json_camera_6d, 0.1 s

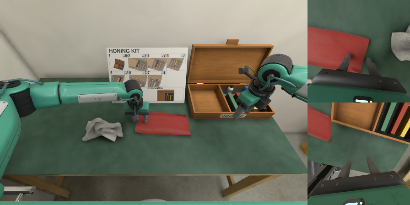R 350 43 573, 0 67 75, 90 -32 29, 50. L -72 91 739, 6 67 74, -100 -1 9, 50. Base. Head 0 48. Camera 1433, 0 -66 -75
{"right": {"position": [0.350, 0.043, 0.573], "rotation": [-0.429, -0.673, 0.603, 0.903, -0.320, 0.285], "gripper": 0.050}, "left": {"position": [-0.072, 0.091, 0.739], "rotation": [-0.064, 0.743, -0.666, -0.996, -0.007, 0.088], "gripper": 0.050}, "base": [0.000, 0.000, 0.000], "head": [0.000, 0.846]}

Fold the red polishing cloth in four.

{"right": {"position": [0.350, 0.043, 0.573], "rotation": [-0.429, -0.673, 0.603, 0.903, -0.320, 0.285], "gripper": 0.050}, "left": {"position": [-0.073, 0.093, 0.740], "rotation": [-0.063, 0.744, -0.665, -0.996, -0.007, 0.087], "gripper": 0.050}, "base": [0.000, 0.000, 0.000], "head": [0.000, 0.846]}
